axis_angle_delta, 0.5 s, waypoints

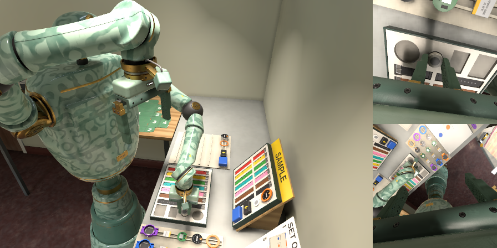R 463 -158 583, 3 0 -100, -10 -99 0, 110. L 426 36 41, 1 0 -100, -92 -40 0, 27. Base. Camera 790 -491 885, -46 70 -55, 83 55 -1

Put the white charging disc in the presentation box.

right position: 0.0 0.0 0.0
left position: 0.0 0.0 -0.7; rotation: 0.84 0.53 -0.12 0.5; gripper: 1.7
base: 0.0 0.0 0.0
